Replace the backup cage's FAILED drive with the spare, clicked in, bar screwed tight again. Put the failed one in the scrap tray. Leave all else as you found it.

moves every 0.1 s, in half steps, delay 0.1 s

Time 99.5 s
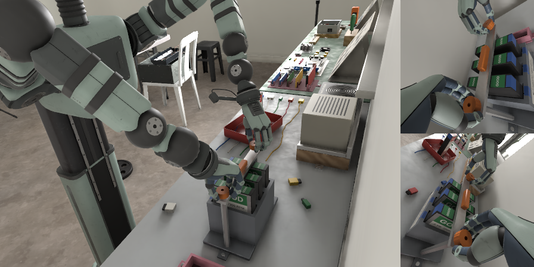C530 R499615381500600500589500545022t511523604i518557605m504557605r489552602e432513362 L523614426499600501480499598022t513478604i518443605m503444605r489450602e506518499

R496502504498600502500t504514496i499489497 L500500500498602498500
R496502504498596500500t504513497 L500500500498596498500i499508498m501503499
R496502504498594500500t504512497i499490497m500496499 L500500500500594500500t500491498i499507499m501502499
R496502504498594502500t503512497 L500500500500596500500t500493499i499506499
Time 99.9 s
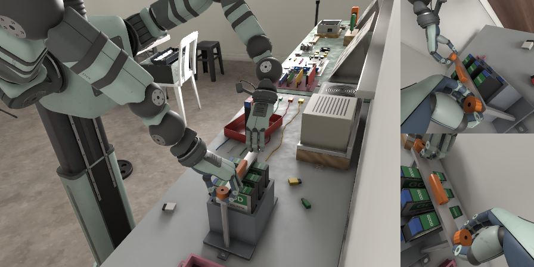C530 R499615381500600500596500472022t512523604i517558605m504557605r489552602e440508374 L523614426500600500554500584022t513479604i518443605m503445605r489450602e507524490

R498502504498598502500 L498500500500598500500t500494499
R499502506498604500500t502510498i500491498 L498500500500602500500t500496499i499505499m500502500
R499500506498586500500t500504499i500496499m500499499 L498500500500582500500t500498500i500502500m500501500
R498500504500554500500t499500500i500501500m500501500 L498500500500550500500t500501500i501500500m500501500
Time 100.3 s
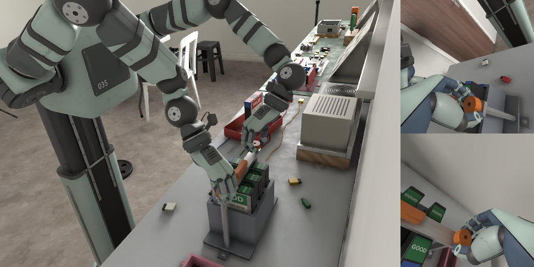C530 R499615381500600500552500415022t513523604i518558605m504557605r489552602e451512391 L523614426500600500597500526023t513479604i518442606m503444605r489450602e505533475

R498500504500502500500t500499500r500501500 L498500500502500498500i501500500m500500499r500499500
R498500504500454502500i500501500m500501500r500502500 L496498502502452498500t500501500i500500499m500499500r500498500
R500498502500422502500t501499500i500501500m500501500e467482441 L496498502500422500500t500501500i499499500
R500498504502408500500t500498500i500502500m500503500r500503500 L496498502500408500500t500503500i499498500m500498500r500497500
